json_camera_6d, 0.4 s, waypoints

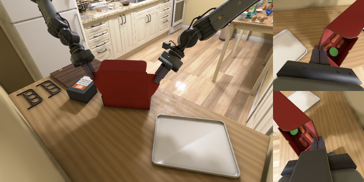R -206 -72 717, 52 85 3, -71 45 -54, 6. L 88 -53 669, -59 78 22, -44 -53 72, 6. Base. Camera 1430, -6 -76 -64
{"right": {"position": [-0.206, -0.072, 0.717], "rotation": [0.471, -0.259, -0.844, -0.711, 0.454, -0.536], "gripper": 0.006}, "left": {"position": [0.088, -0.053, 0.669], "rotation": [-0.681, -0.330, -0.653, -0.437, -0.533, 0.725], "gripper": 0.006}, "base": [0.000, 0.000, 0.000]}

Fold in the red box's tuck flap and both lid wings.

{"right": {"position": [-0.191, -0.079, 0.730], "rotation": [0.298, -0.235, -0.925, -0.890, 0.281, -0.359], "gripper": 0.000}, "left": {"position": [0.080, -0.060, 0.684], "rotation": [-0.554, -0.294, -0.779, -0.672, -0.394, 0.627], "gripper": 0.000}, "base": [0.000, 0.000, 0.000]}
